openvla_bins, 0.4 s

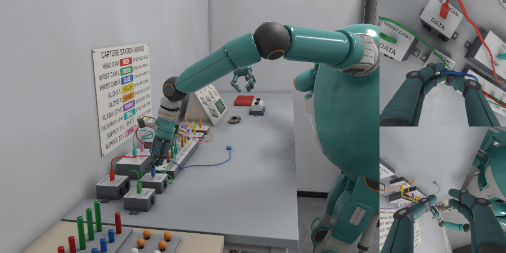R 245 -175 1819, -3 83 -56, 92 -20 -34, 23, tips 0 -21 145, 12 19 147, -12 19 147. L -108 106 1209, -28 91 31, -25 -38 89, 0, tips 0 3 144, 12 -3 146, -12 0 145. Base. Camera 1275, -3 -97 -24

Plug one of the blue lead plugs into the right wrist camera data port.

128 128 128 128 128 128 46 128 128 128 128 128 128 128 128 128 126 128 128 128 128 128 0 128 130 129 128 126 129 128 126 129 128 128 128
